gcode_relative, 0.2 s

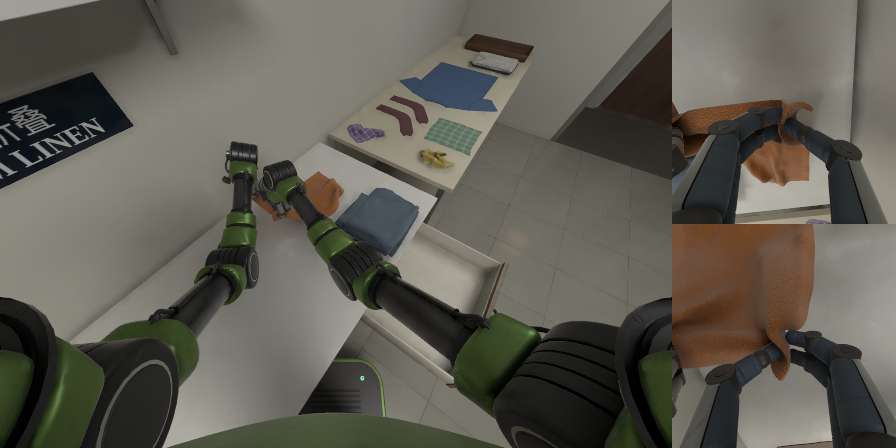R 646 212 1002, 0 0 -100, -64 -76 0, 1, tips 0 -9 142, 12 10 144, -12 9 144. L 737 319 1007, 0 0 -100, 80 60 0, 0, tips 0 7 141, 12 -9 144, -12 -10 145. Base. Head 0 55. Camera 108 2 1694, 57 0 -82, 0 -100 0

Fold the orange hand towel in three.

T1 G91 G1 X0.4 Y-0.4 Z18.1 A0.0 B0.0 C0.0 S0.0
T2 G91 G1 X0.0 Y0.0 Z17.9
